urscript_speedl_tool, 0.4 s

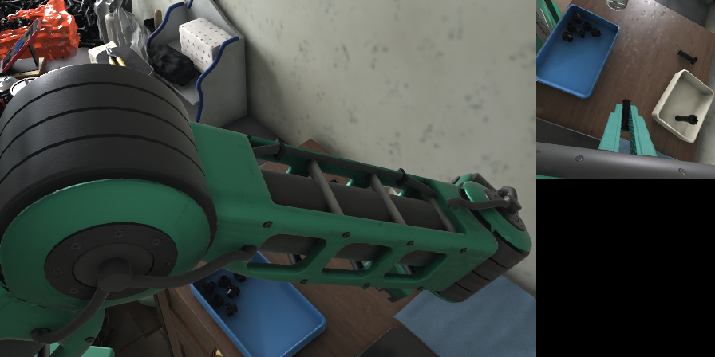R 152 641 445, -22 91 35, 61 -15 78, 13. Camera 720, 0 70 72, 100 0 0

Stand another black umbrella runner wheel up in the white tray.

speedl(in_tool([0.036, 0.093, -0.005, -0.05, -0.49, -0.54]), a=5)
rq_move(255)
